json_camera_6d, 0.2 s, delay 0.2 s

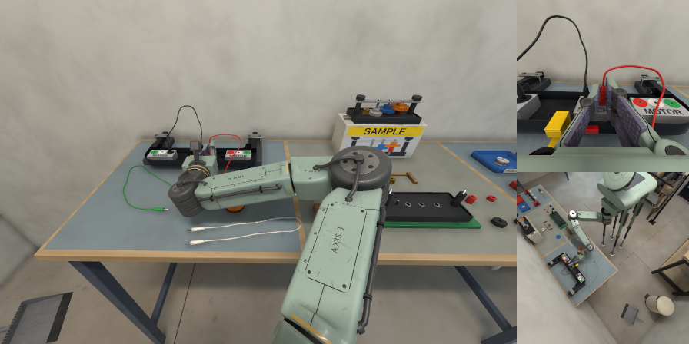R -160 -78 691, 1 -55 83, 100 -2 -2, 9. Base. Head 0 38. Camera 441, 0 -79 -61
{"arm": {"position": [-0.160, -0.078, 0.691], "rotation": [-0.025, -0.832, -0.555, 1.000, -0.017, -0.019], "gripper": 0.009}, "base": [0.000, 0.000, 0.000], "head": [-0.001, 0.661]}

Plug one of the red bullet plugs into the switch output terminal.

{"arm": {"position": [-0.160, -0.082, 0.688], "rotation": [-0.025, -0.831, -0.555, 1.000, -0.018, -0.018], "gripper": 0.019}, "base": [0.000, 0.000, 0.000], "head": [-0.001, 0.661]}
